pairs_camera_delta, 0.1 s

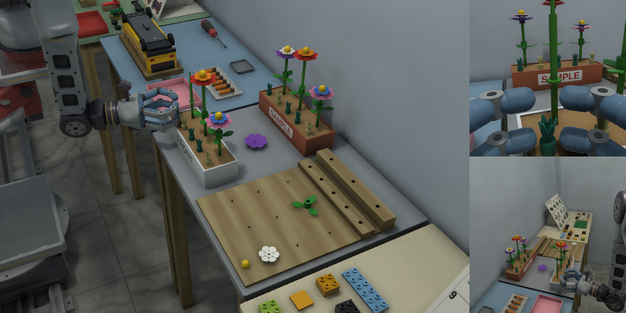R -139 -124 1162, 98 -12 13, 18 63 -75, 17, tips 18 -16 131, 18 17 130, -18 17 130, -18 -17 130. Base. Camera 734, 0 -77 -64

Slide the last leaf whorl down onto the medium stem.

position x=-13 y=-4 z=-6 thumb thumb_x=+0 thumb_y=+0 thumb_z=+0 index index_x=+0 index_y=+0 index_z=+0 middle middle_x=+0 middle_y=+0 middle_z=+0 | base forward=+0 left=+0 turn_left=+0.0
